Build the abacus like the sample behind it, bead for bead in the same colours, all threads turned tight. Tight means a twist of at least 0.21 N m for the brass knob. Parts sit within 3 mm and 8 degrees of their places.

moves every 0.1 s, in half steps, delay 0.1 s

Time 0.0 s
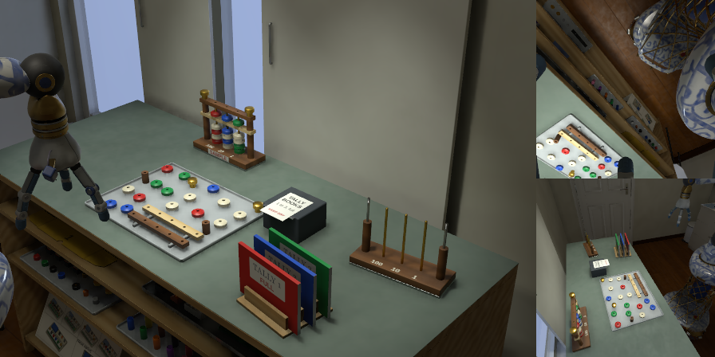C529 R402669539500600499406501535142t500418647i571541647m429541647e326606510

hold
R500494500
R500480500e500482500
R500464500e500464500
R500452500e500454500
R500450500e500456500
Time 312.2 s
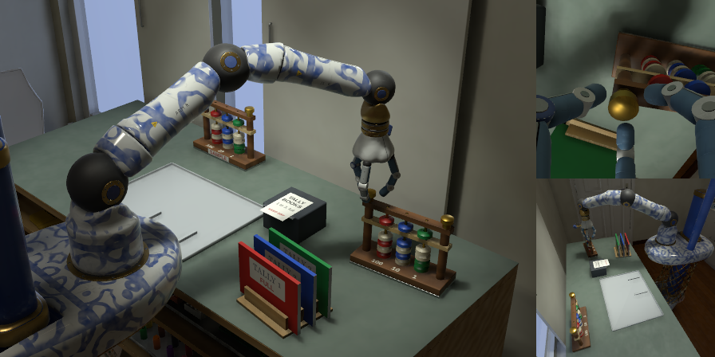C529 R552708615500600500572500430040t500472646i524514646m475514647e474627600

R500498500501384498500
R500498500500384500500
R500500500500384500500
R500500500500382500500
R498498499501384498500e503492486
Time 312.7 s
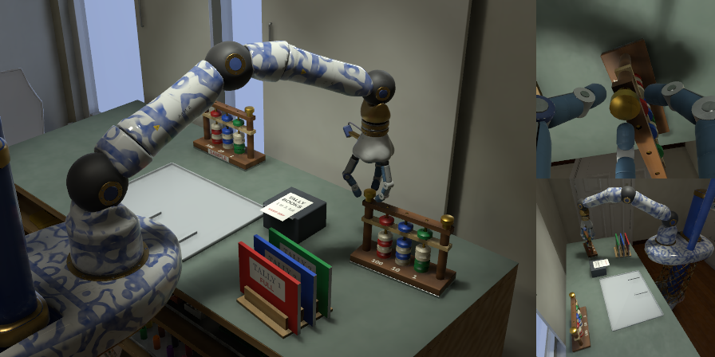C529 R552708615500600500596500527040t500472646i524514646m475514647e476624594

R498498499501384498500
R500500500500384500500
R500498500500384500500
R500500500500384500500
R498498499500384500500
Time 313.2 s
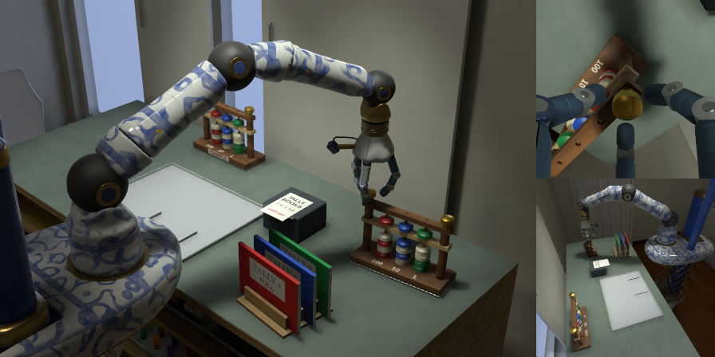C529 R552708615500600500525500597040t500472646i524514646m475514647e478623590

R500500500501384498500
R499500502501384498500
R500500500501384498500
R500498500500382500500
R500498500500384500500e507500488
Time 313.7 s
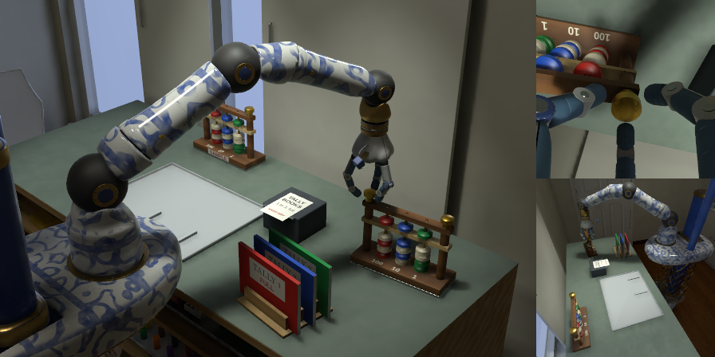C529 R552708615500600500429500571040t500472646i524514646m475514647e480622584

R500500500501386498500
R500500500501400498500
R500500500500420500500
R500500500500454500500
R500500500500482500500
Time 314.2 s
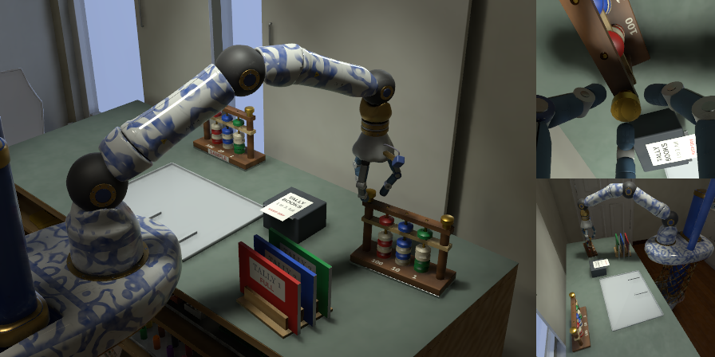C529 R552708615499600500400499492040t500472646i524514646m475514647e482622581

hold
hold
R499500502500504500500t500503500i498499500m503499500
R497500501500506500500t500505500i496498500m504497500
R498500499500506500500m504497500
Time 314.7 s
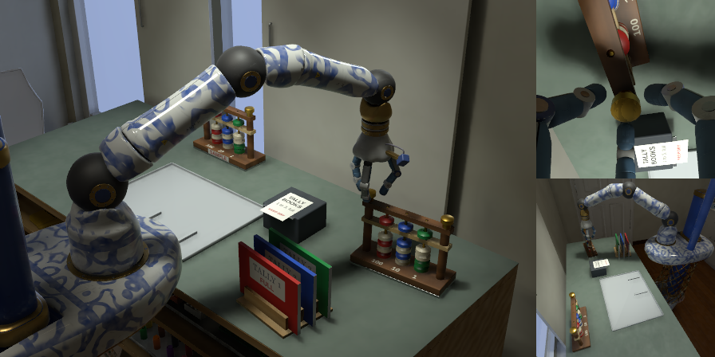C529 R552708615500600500400500490038t500473646i523514646m477514647e482622581

R500500500500510500500t500505500i496497500m504497500
R502500501500532500500t500505500i496497500m505498500
R500500500500562500500i496497500m504498500
R500500500500590500500t500506498i492495497m509495497
R500498500500606500500t500512494i484491491m517490491
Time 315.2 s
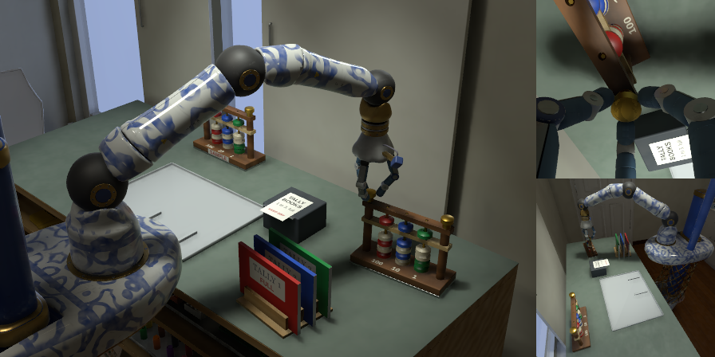C529 R552708615500600500401500514026t500480647i518510647m482511647e481622582

R500498500500612500500t500516492i480490488m521487487
R500498500499614502500t500513493i482492490m517489489
R500498500499616502500t500511494i483493491m515489490
R500498500499618502500t500511495m515489491
R500498500500616500500t500512495i482493491m515488491
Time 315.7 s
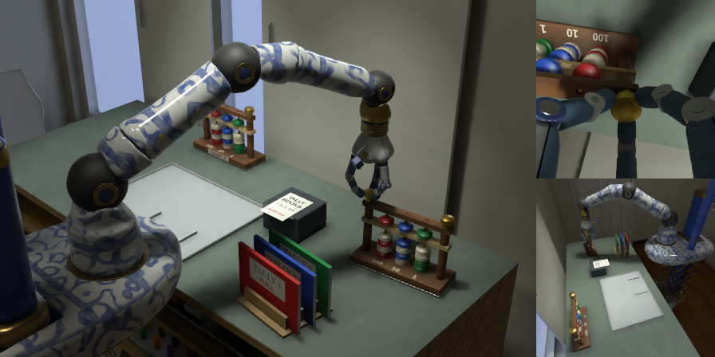C529 R552708615500600500467500594022t500481645i518508646m484511646e479622588

R501498498500616500500t500514493i480492489m518487489
R501498498500616500500e488504526
R501498498499616502500m517487489
R503498499499616502500i480493489
R503498499500616500500
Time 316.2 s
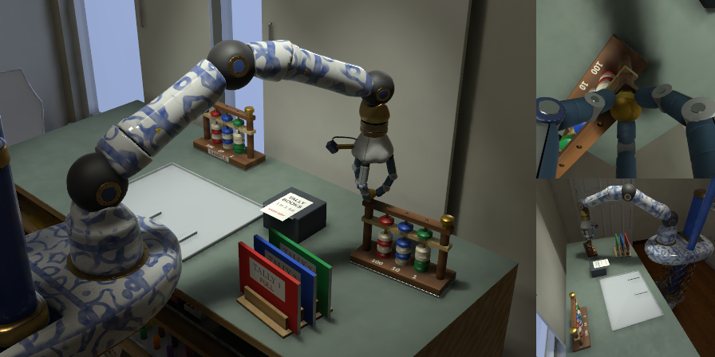C529 R552709615500600500565500576022t500481645i517508646m484510646e476624593

R501498498500616500500
R501498498500618500500
R501498498499616502500t500515492i479492488m518487488
R501496498499616502500
R501496498500616500500m519487488
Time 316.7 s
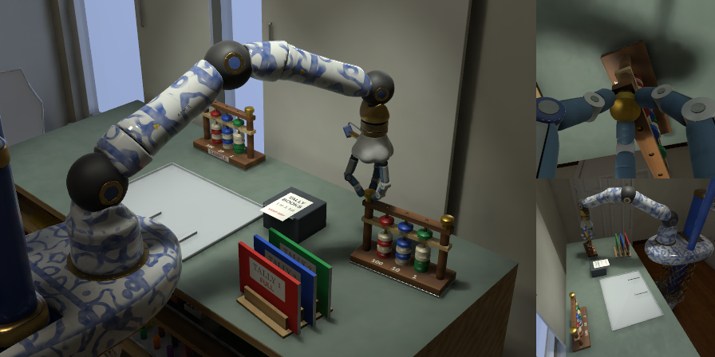C529 R552709615500600500598500483022t500481645i517508645m483510646e475626598

R501498498500616500500t500516492i478492488e490512522
R501498498500616500500t500517492m520486487
R501496498500618500500
R501496498500618500500
R501498498500616500500
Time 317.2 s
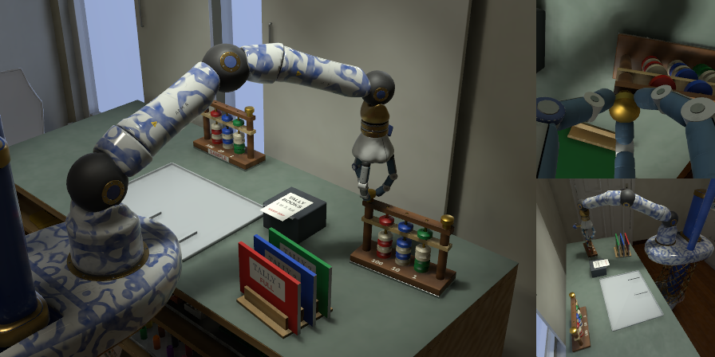C529 R552709615500600500534500406022t500481646i516508645m483509646e473629603

R501498498499614502500
R501496498499616502500t500516492i481492489m521488487
R501496498500616500500
R501498498500614500500e491514516
R500498500500600500500
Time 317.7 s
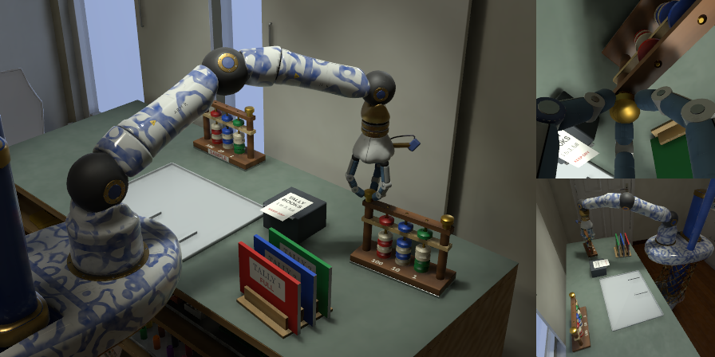C529 R552709615500600500445500416022t500481645i515509645m482509646e472631605

R500496500500580500500
R500496500500548500500
hold
hold
hold
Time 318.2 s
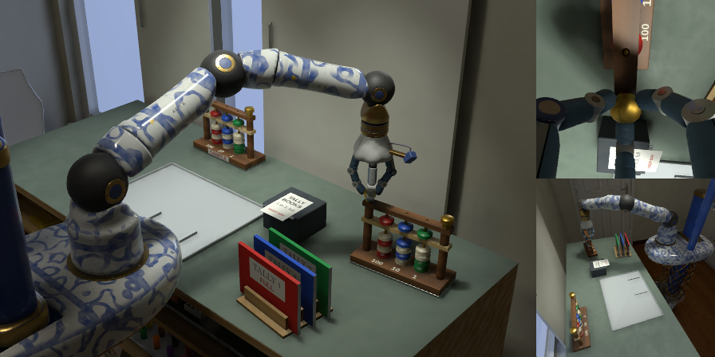C529 R552709615500600500408500461022t500482645i515510645m482510646e471633607

R500496500500498500500t500507497i490495496m511493495
R500496500500490500500t500501500i499500500m501500500
R500498500500466500500t500499500i501500500m499500500
R500498500500438500500t500498500i501500500m499501500
R498500499500410500500t500498499i502500499m499501499
R500500500501392498500t500498499i502501499m499502499
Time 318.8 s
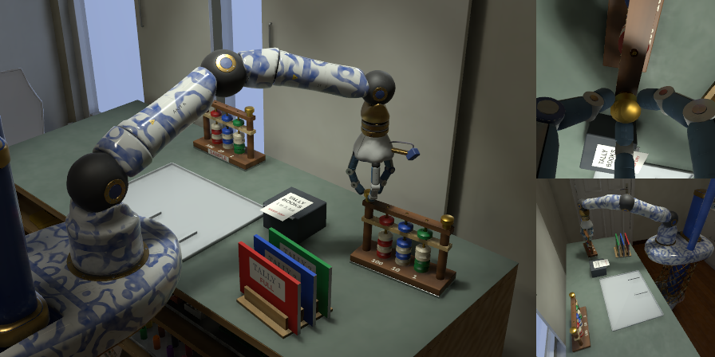C529 R552708615500600500424500435027t500479646i517511646m480510647e472632606

R500500500501384498500t500494500i506503500m496503500e503490490
R498498499500382500500t500494501
R500498500498384499500i505502501
R500498500501384498500
R500500500501382498500
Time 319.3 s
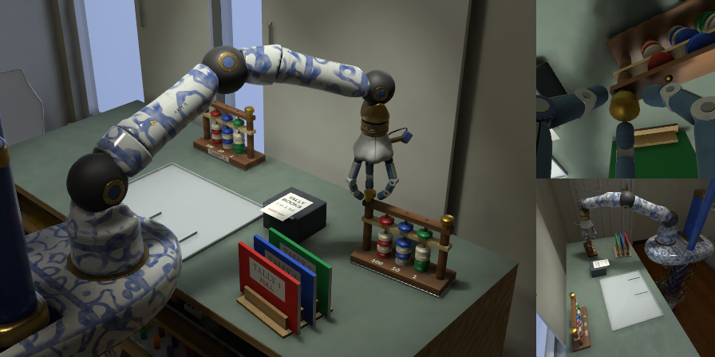C529 R552708615500600500506500400037t500473646i523513646m476513646e473629603

R500500500500384500500
R501500498500384500500
R500498500500384500500
R498498499500382500500e504492489
R498498499500384500500
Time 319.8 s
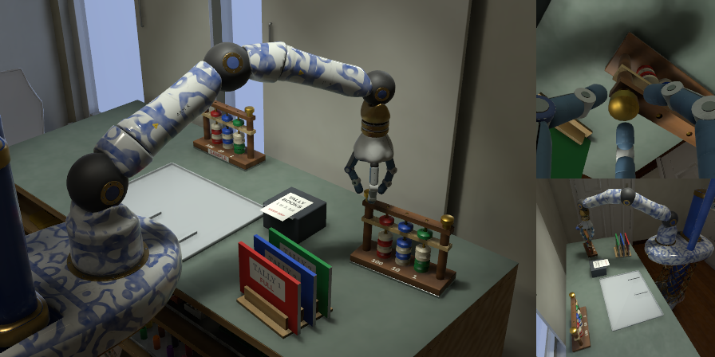C529 R552708615500600500594500465039t500473646i524513646m476513647e474626598

R500500500500384500500
R500500500501384498500
R500500500501384498500
R500498500500384500500
R500498500500384500500
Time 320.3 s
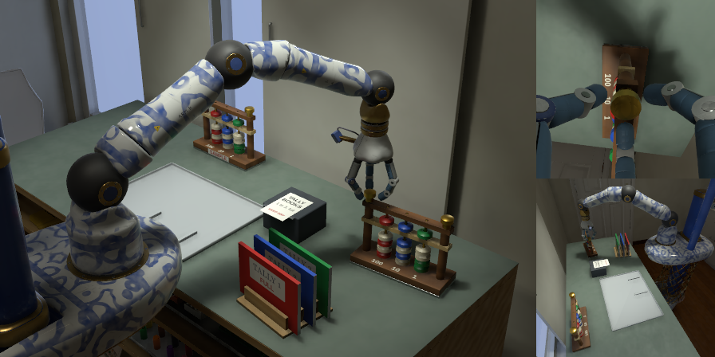C529 R552708615500600500578500563039t500473646i524513646m476513647e476623593

R500498500500384500500
R498500499500384500500
R500500500500384500500
R500500500501384498500
R499498502501384498500e505496487
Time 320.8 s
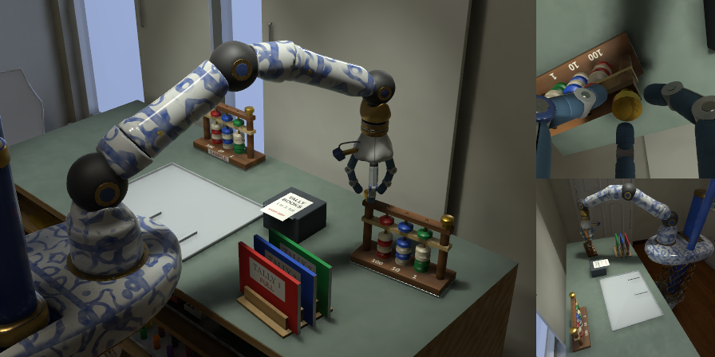C529 R552708615500600500495500600039t500473646i524513646m476513647e478622588

R498498499500384500500
R500500500500384500500
R500500500501384498500
R500500500501386498500
R500498500500400500500
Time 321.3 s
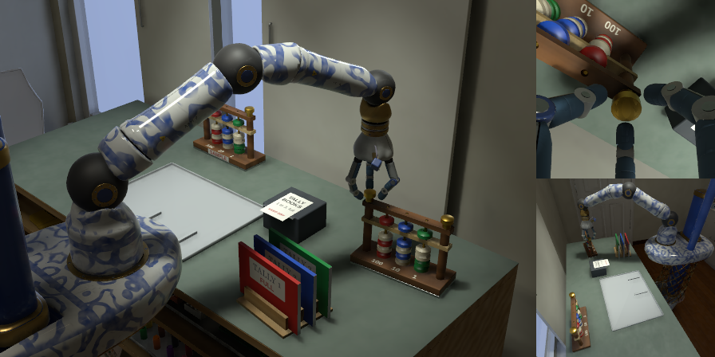C529 R552708615500600500407500537039t500473646i524513646m476513647e481622583

R500500500500420500500
R500500500500454500500
R498500499500482500500
hold
hold
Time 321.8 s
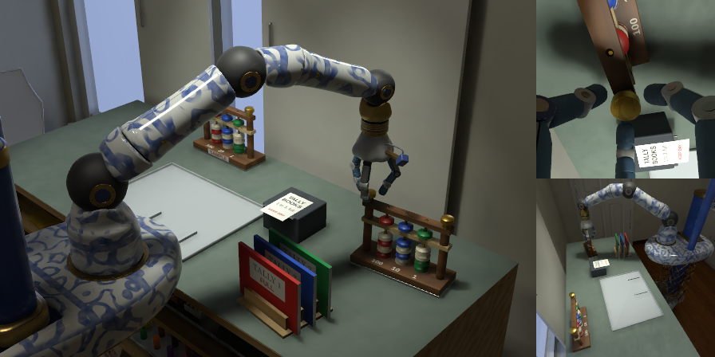C529 R552708615500600500401500489039t500473646i524513646m476513647e482622581

R502500501500502500500t500502500i498499500m503499500
R502500501500504500500t500504500i496498500m504498500
R502500501500506500500m504498500
R500500500500512500500t500504500i496498500m504498500
R500500500500534500500t500504500i496498500m504498500
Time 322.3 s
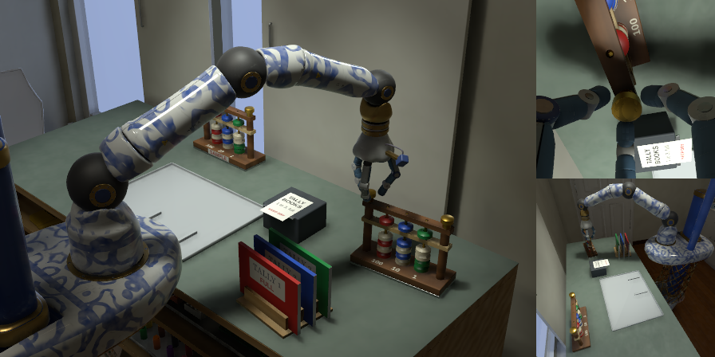C529 R552708615500600500400500493031t500476646i521512646m479512647e482622581

R500500500500560500500t500504500i496498500m504498500
R500500500500586500500t500501500i498499499m503498499
R500500500500604500500t500507497i489493494m512493494
R500498500500612500500t500513493i481489488m519488488
R500498500500614500500t500514493i479489488m520488488e490500526
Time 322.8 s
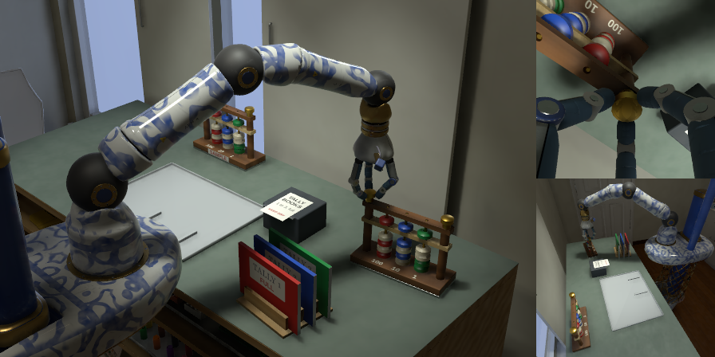C529 R552709615500600500424500565023t500481645i518508646m484510646e480622584

R502498501499612502500t500515492i477490487m521487487
R502496501499612502500t500516491i475489485m522485485
R502496501500614500500t500517491i474489485m522485485
R500498500500612500500i474489484
R501496498500598500500t500517491i473489484m523484484
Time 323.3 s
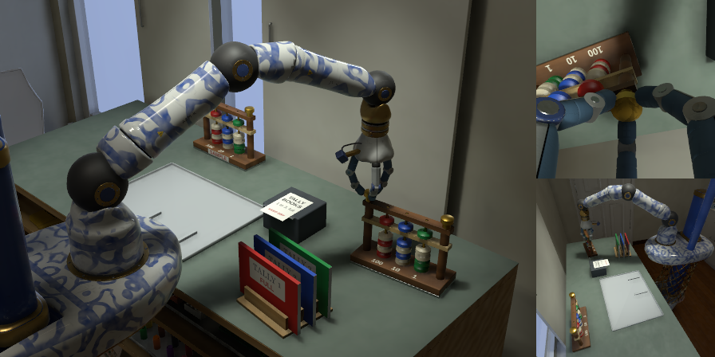C529 R552709615500600500515500599022t500482645i518508645m484510645e478623590

R501496498500582500500
R503496499500572500500
R503498499500566500500
R503498499500562500500
R501500498500562500500i473491484m522484485
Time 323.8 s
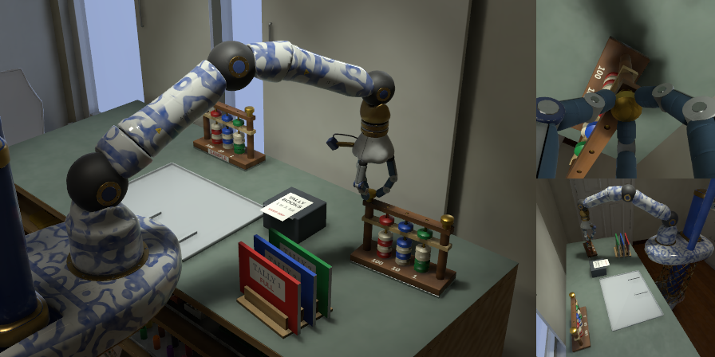C529 R552709616500600500572500570022t500482645i518508645m485510645e477624593

R501502498500562500500
R501504498500562500500
R503504499499562502500
R504506497499562502500e496514516
R504506497500562500500
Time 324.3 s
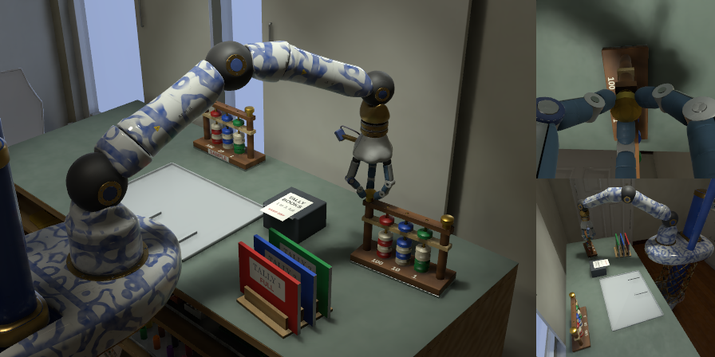C529 R552709616500600500598500521022t500481645i517508645m484509645e476625596

R502506496500562500500t500519490i473491484m523485484
R502506496500562500500i472491484
R502506496499562502500
R502506496499562502500i472491483m524485483
R502506496500562500500
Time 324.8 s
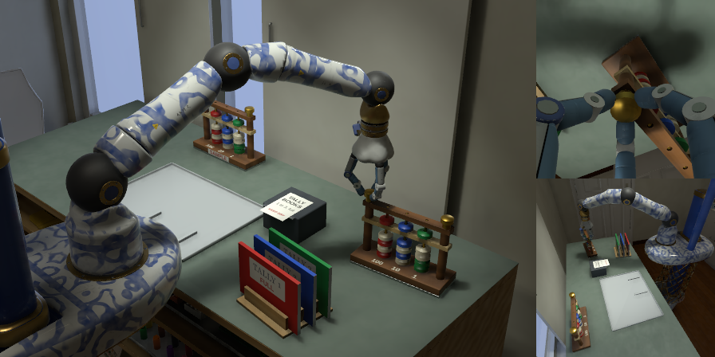C529 R552709616500600500596500471021t500481645i517508645m484509645e475626598

R502506496500562500500
R502506496500560500500
R504506497500560500500
R502506496499562502500
R502506496499564502500
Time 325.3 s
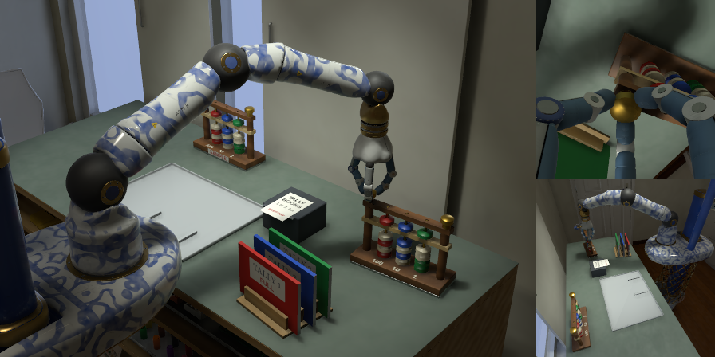C529 R552709616500600500562500422021t500481645i517508645m484509645e474628601

R502506496500562500500
R502506496500562500500
R502506496499560502500
R502506496499546502500
R502506496500530500500t500520489i472492483m524483483
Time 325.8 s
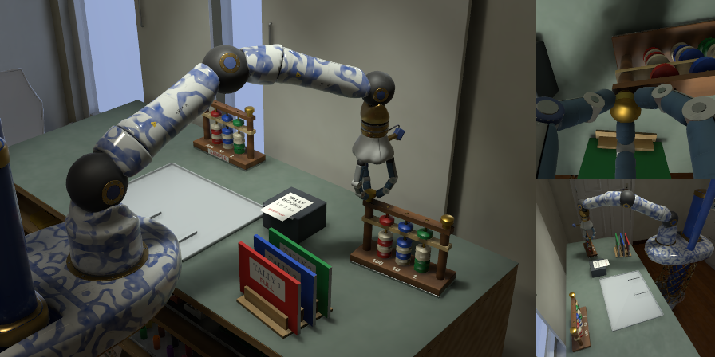C529 R552709616500600500516500401021t500481645i517508645m484509645e473629602

R502506496500522500500
R500500500500500500500
hold
hold
R501500498
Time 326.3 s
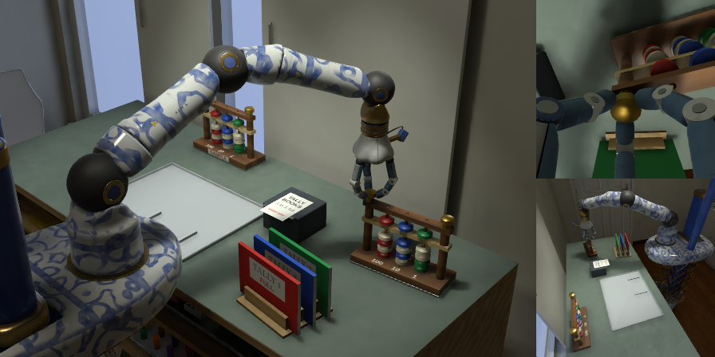C529 R552709616500600501512501401021t500482645i516509645m483509645e473629603

hold
Ri472490483m526484482
R501504498500502500500
R501506498500508500500
R501510498500516500500
R501514498500524500500
R503514499500530500500t500520489i471491482m526483481
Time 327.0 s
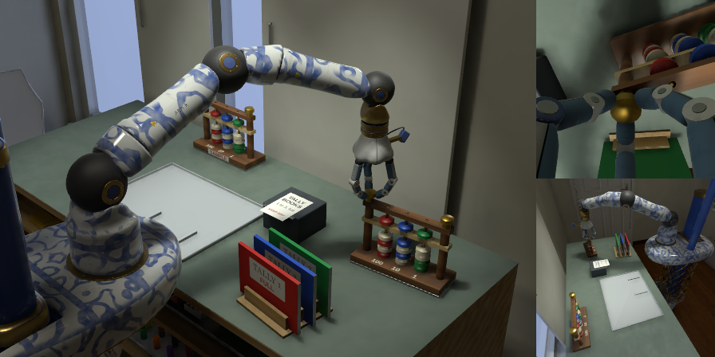C529 R552709616500600501505501400021t500482645i517508645m484510645e473629603

R503514499500532500500
R503514499499532502500t500521489i470490482m527482481
R503514499499532502500t500521488i470490481m527482480
R503512499500532500500
R503512499500532500500
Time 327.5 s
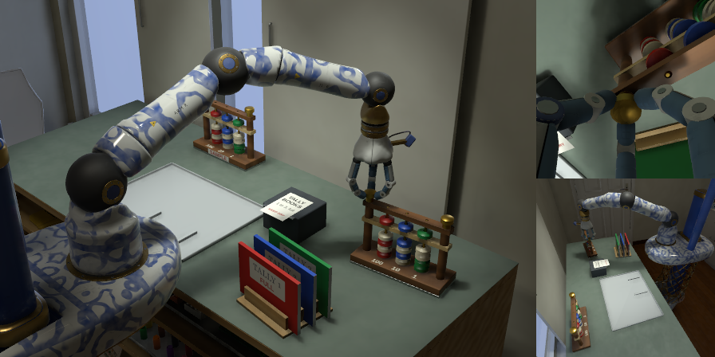C529 R552709616500600501478501403021t500482644i516508644m484510645e473630604

R503512499500526500500
R503512499500520500500
R503512499500514500500
R503512499499512502500i469492482m526480481
R503512499499512502500
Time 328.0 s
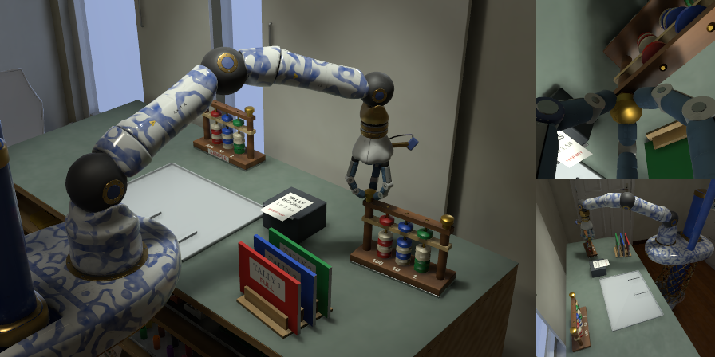C529 R552709616500600500460500408021t500482644i517507644m485511645e473631604

R503512499500512500500
R502500501500500500500i468494482m525478481
hold
Ri467494481m525477480
hold
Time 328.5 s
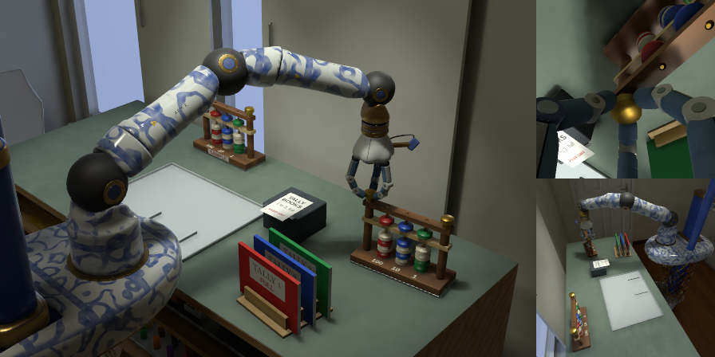C529 R552709616500600500459500409021t500482644i517507644m484512645e473631604

hold
Rt500519490i470491482m525481482
Rt500509496i486496494m511490494
R502500501t500499500i500500501m500500501
R502498501i501501500m499500500
R500498500t500498500i501501500m499500500
R500496500t500498500i501501499m499500499
R500478500t500496500i503502500m498501500
R498458499500498500500t500489501i510508501m490504500
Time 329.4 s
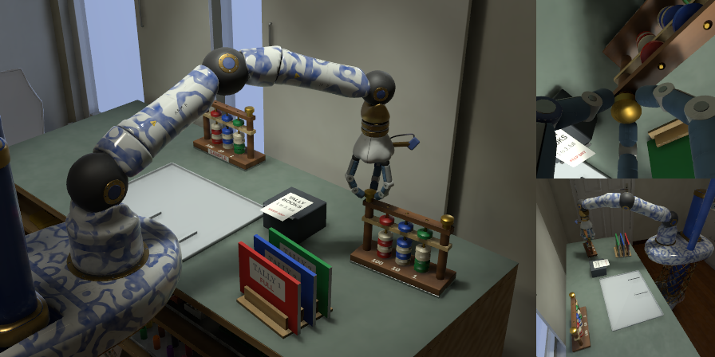C529 R552709616500600500459500409027t500480645i519508645m482514646e473631604

R486436492500492500500t500483501i514510501m484507500
R469426485500484500500t500482501i515511501m483507500
R442430473500470500500t500488501m489505501
R420444463500456500500t500494501
R411456458500448500500
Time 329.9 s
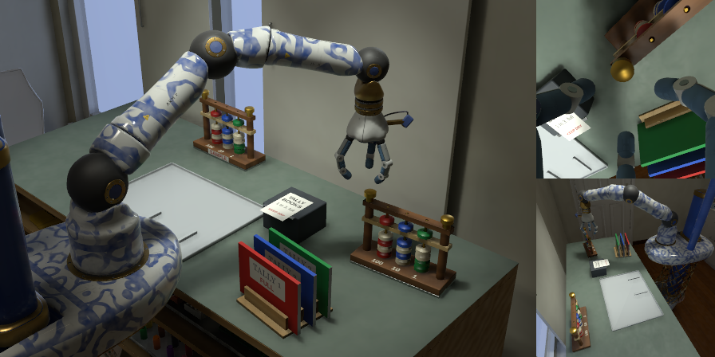C529 R544692612501600501473501404066t500459646i535520646m464521646e461614602

R409462457499446502500t500499500
R415470460497454501500
R422474464497462501500
R436480472499474502500e447458471
R455486478499486502500
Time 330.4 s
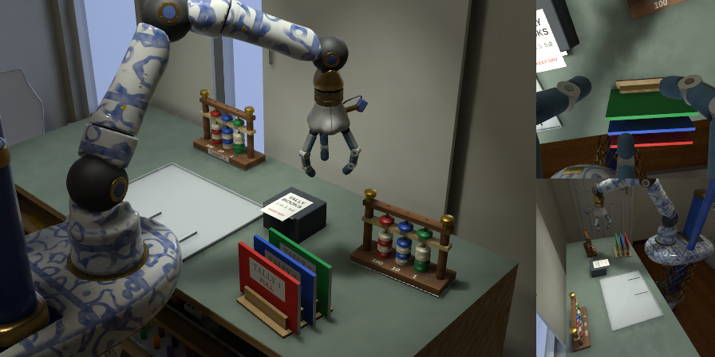C529 R522684602501600501513501401069t500457647i536521646m463521647e443596593

R476492489499494502500
hold
hold
R500502500499500502500
hold
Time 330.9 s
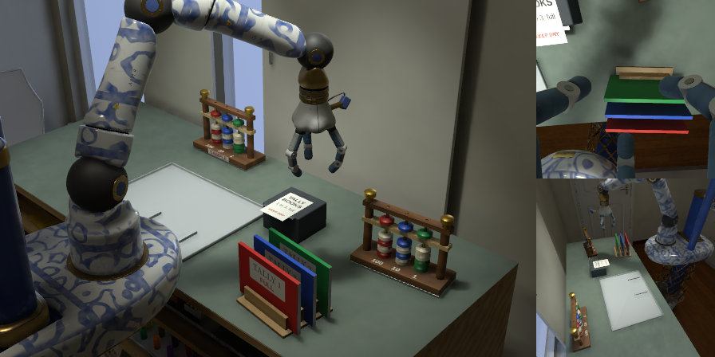C529 R518682600500600501517501402069t500457647i536521646m463521647e441594591

R500500500
hold
hold
hold
hold
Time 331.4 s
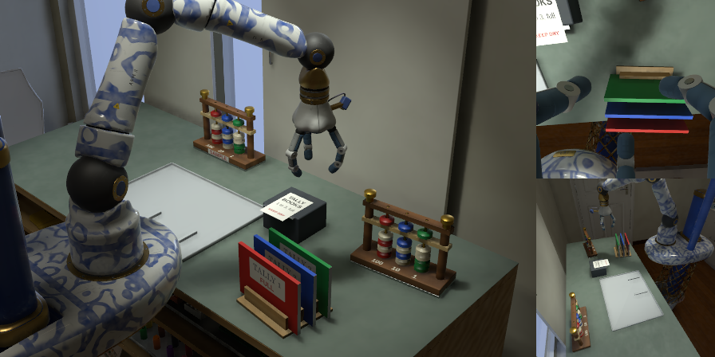C529 R518682600500600500517500402069t500457647i536521646m463521647e441594591

hold
hold
hold
hold
hold
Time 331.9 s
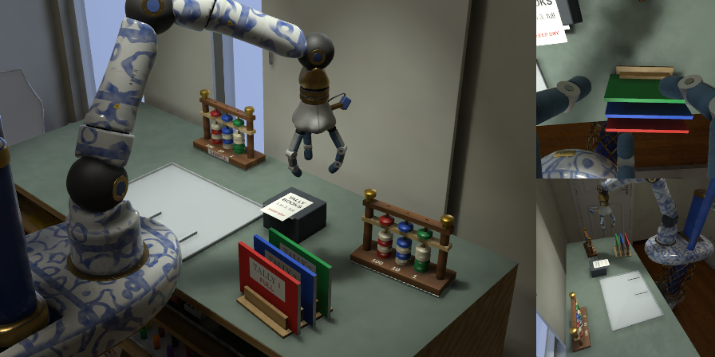C529 R518682600500600500517500402069t500457647i536521646m463521647e441594591

done
